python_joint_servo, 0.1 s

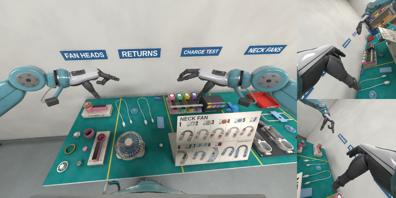R joints 45 65 -32 121 94 -43 -15, 462 -182 374, 29 41 -86, 50 71 50, 96, tips 15 -12 123, 21 106 124, 4 106 125. L joints 46 65 -33 120 94 -44 -16, 462 179 374, 28 -41 -87, -49 71 -50, 72, tips 15 12 123, 16 -105 124, 6 -44 75. Torso joints 396. Base. Head 0 46. Camera 121 -1 654, 70 0 -72, 0 -100 0
right.servo_j([0.777, 1.132, -0.559, 2.104, 1.636, -0.754, -0.268])
right.gripper.move(0.096)
right.move_thumb(0.015, -0.012, 0.123)
right.move_index(0.021, 0.106, 0.124)
right.move_middle(0.004, 0.106, 0.125)
left.servo_j([0.795, 1.126, -0.575, 2.095, 1.648, -0.761, -0.273])
left.gripper.move(0.072)
left.move_thumb(0.015, 0.012, 0.123)
left.move_index(0.016, -0.105, 0.124)
left.move_middle(0.006, -0.044, 0.075)
torso.move(0.396)
base.move(0.000, 0.000, 0.000)
head.move(-0.001, 0.798)

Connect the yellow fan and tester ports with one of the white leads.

right.servo_j([0.777, 1.132, -0.559, 2.105, 1.635, -0.754, -0.267])
left.servo_j([0.794, 1.127, -0.574, 2.095, 1.649, -0.760, -0.274])
left.move_index(0.016, -0.106, 0.124)
base.move(-0.003, 0.060, 0.008)
